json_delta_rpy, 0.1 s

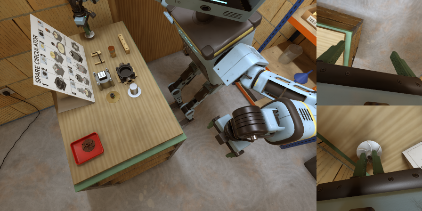R 570 -497 71, 0 0 -100, 50 86 0, 15. L 307 463 231, 0 0 -100, 0 100 0, 110. Base. Camera 589 470 838, -21 -36 -91, -89 46 3

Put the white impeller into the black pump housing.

{"right": {"position": {"x": -4.0, "y": 16.2, "z": 10.4}, "rotation": {"roll": 0.0, "pitch": 0.0, "yaw": 1.4}, "grip": 0.09}, "base": {"forward": 0.0, "left": -0.3, "turn_left": 0.0}}
